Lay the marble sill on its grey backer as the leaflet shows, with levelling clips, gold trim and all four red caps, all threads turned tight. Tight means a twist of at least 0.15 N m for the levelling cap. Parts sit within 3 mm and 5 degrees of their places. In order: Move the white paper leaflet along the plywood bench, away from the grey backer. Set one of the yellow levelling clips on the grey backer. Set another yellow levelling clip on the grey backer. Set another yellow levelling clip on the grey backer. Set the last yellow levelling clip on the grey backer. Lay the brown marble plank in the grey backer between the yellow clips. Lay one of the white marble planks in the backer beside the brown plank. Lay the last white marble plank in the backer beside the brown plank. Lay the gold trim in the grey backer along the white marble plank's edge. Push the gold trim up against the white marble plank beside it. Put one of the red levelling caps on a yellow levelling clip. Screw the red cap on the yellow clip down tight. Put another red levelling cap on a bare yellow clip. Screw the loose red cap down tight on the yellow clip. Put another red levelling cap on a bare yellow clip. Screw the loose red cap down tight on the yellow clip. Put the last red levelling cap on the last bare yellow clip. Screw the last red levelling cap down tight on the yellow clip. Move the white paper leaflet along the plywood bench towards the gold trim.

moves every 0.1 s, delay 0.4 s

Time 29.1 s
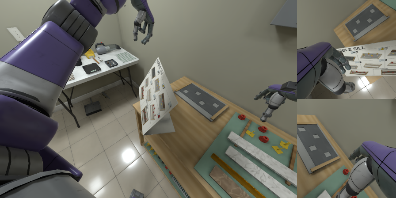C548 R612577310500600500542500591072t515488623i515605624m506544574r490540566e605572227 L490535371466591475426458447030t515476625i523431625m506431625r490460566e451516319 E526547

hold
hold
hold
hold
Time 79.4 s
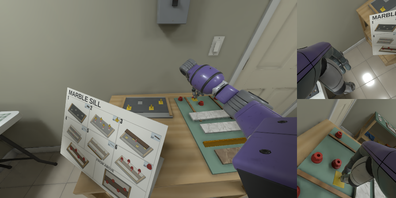C538 R574593381500600500599500512000t515540624i517553626m506545563r490542556e582555310 L377510275504591458509458410030t515476625i523431625m506431625r490460566e405498222 E467536

R441498504503476499500t503511496r500501499
R440497504503475499500
R440498505503475499500
R440498505503475500500
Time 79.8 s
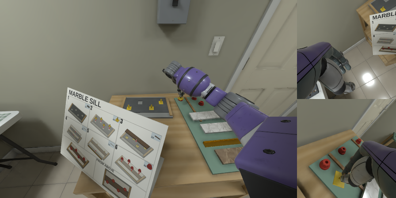C538 R554592383503600504591496541000t515540624i517553626m506545563r490542556e576559312 L377510275504591458509458410030t515476625i523431625m506431625r490460566e405498222 E467536

R440498505504475500500
R441497504504475500500e478500505
R442497505504475501500e479499505
R442499505503475501500e478499504
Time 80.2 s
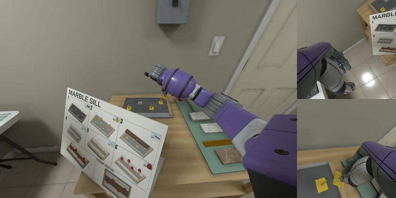C538 R524591384503599510567491574000t516540624i517553626m506545563r490543556e566560315 L377510275504591458509458410030t515476625i523431625m506431625r490460566e405497222 E467536

R451508504503479501500
R461517503503483501500
R480526502501491501500
R492529501
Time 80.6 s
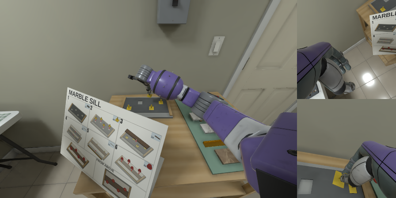C538 R499590386498599515535487593000t516540624i517553626m506545563r490543556e556561317 L377510275504591458509458410030t515476625i523431625m506431625r490460566e405497222 E467536

R500518500
hold
R501500500
hold
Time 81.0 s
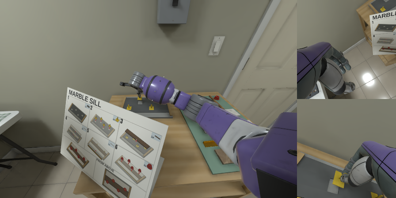C538 R484597387494598517515484598000t516540624i517553626m506545563r490543556e549563316 L377510275504591458509458410030t515476625i523431625m506431625r490460566e405497222 E467536

hold
hold
R500505499502499500500
R500509498504498500500
R501510498
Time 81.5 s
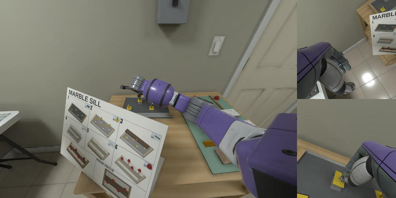C538 R484601387494598517516484598000t516540624i517553626m506545563r490543556e549565316 L377510275504591458509458410030t515476625i523431625m506431625r490460566e405497222 E467536

R501507499502499501500
R501504499
R502502498500500500500
R501501500497500497500
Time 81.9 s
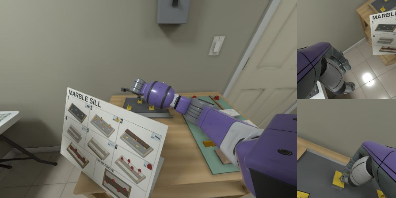C538 R484603386493598519514482597000t516540624i517553626m506545563r490543556e550566315 L377510275504591458509458410030t515476625i523431625m506431625r490460566e405497222 E467536

R499501502494500495500
R497502503493500494500
R496502504493500494500
R497502503494500495500
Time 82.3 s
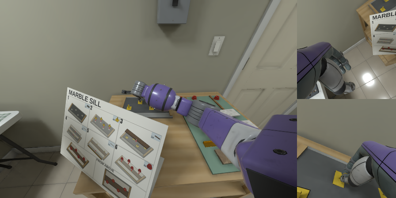C538 R485605386493598520514481597000t516540624i517553626m506545563r490543556e551568314 L377510275504591458509458410030t515476625i523431625m506431625r490460566e405497222 E467536

R498502502496500497500
R498502501498500498500
Rt504511496
hold
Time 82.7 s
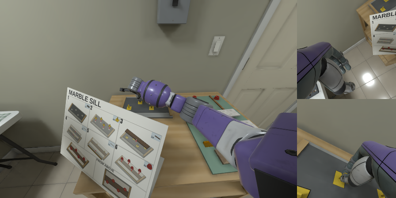C538 R484605387502599511512489599000t516540624i517553626m506545563r490543556e545565316 L377510275504591458509458410030t515476625i523431625m506431625r490460566e405497222 E467536

hold
Rt502506498i500494498
Rt499500500i500500501
Rt500499500i500501500
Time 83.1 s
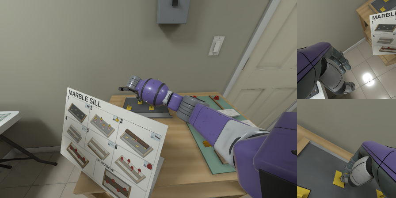C538 R484606387504600508512492599000t515540624i517553626m506545563r490543556e542564316 L377510275504591458509458410030t515476625i523431625m506431625r490460566e405497222 E467536

Rt500498500i500502500
Rt501498500i500502499
Rt501498500i500503500
Rt500492500i499509500m500500503r500498504
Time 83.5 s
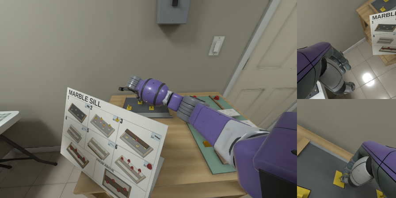C538 R484606387504600508512492599000t515539624i517554626m506545563r490543556e542564316 L377510275504591458509458410030t515476625i523431625m506431625r490460566e405497222 E467536

Rt500493500m500499504r500497506
Rm500499508r500498508
Ri499502500
Rr500500504
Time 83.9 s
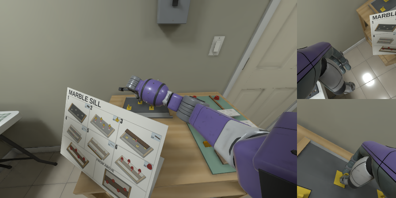C538 R484606387504600508512492599000t515536624i517556626m507545563r490543556e542564316 L377510275504591458509458410030t515476625i523431625m506431625r490460566e405497222 E467536

Rm500500502
R500496500m500500502r500500502
R500489501m500500502
R500484501m500500502
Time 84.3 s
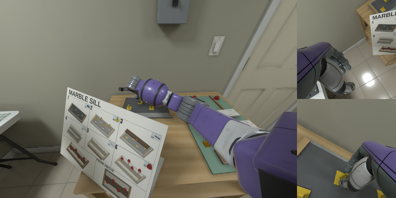C538 R484606387504600508512492599008t515530624i516564626m507543571r490541564e542564316 L377510275504591458509458410030t515476625i523431625m506431625r490460566e405497222 E467536

R501482500
R501486500
R500493500
Re501496501
hold
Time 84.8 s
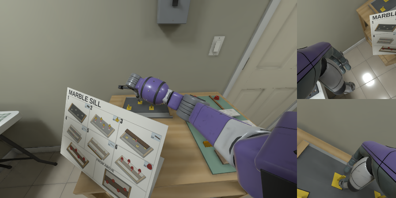C538 R484603387504600508512492599008t515530624i515564626m507543573r490541566e542563316 L377510275504591458509458410030t515476625i523431625m506431625r490460566e405497222 E467536

hold
hold
Rt500499500i500502500m499500501
R500500500t499490502i500513502m499501512
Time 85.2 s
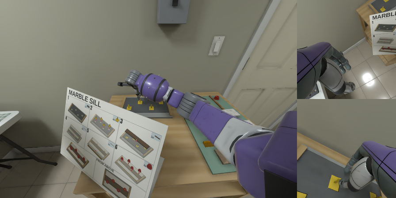C538 R484598387504600508512492599008t515530624i515564626m507543574r490541566e542561317 L377510275504591458509458410030t515476625i523431625m506431625r490460566e405497222 E467536

Rt499475502i501526502m498512533
Rt500465500i504534500m499542547
Rt501468497i506528497m500554538
Ri507517496m502549517
Ri505507498m502528502
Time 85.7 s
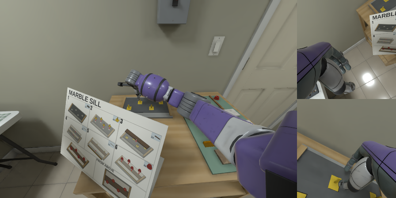C538 R484599387504600508512492599018t515525625i515572627m506543581r490541566e542561317 L377510275504591458509458410030t515476625i523431625m506431625r490460566e405498222 E467536

hold
hold
R503484498t500505501i500490501m500493500
R508467494500499500500t500511501i500484501m500488500
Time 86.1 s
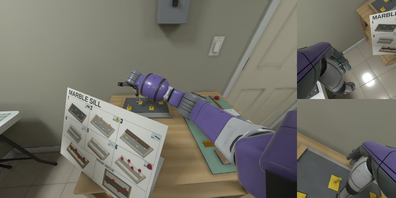C538 R484599387504600508512492599096t515490624i522604625m506599626r490541566e542561317 L377510275504591458509458410030t515476625i523431625m506431625r490460566e405498222 E467536

R517456488499496500500t500513501i500486501m500488500
R525454481499494500500t500511500i500495500m500495500
R530450478499494501500t499505500i500498500m500495500e537483502
R530451478499494500500i500498500m500498500e536480500
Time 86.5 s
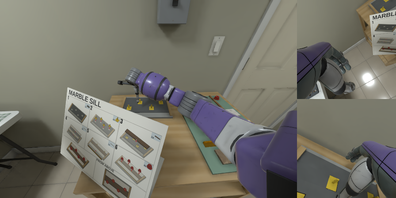C538 R485594387504600508512491599095t515491624i524599625m506602625r490541566e543560318 L377510275504591458509458410030t515476625i523431625m506431625r490460566e405498222 E467536

R530452478498494500500t500506500i500496500m500495500r500500498
R531453476498494500500t500501500i500499500m500499500r500499500
R533456475498493500500i500501500m500498500
R536458473498492500500r500500501
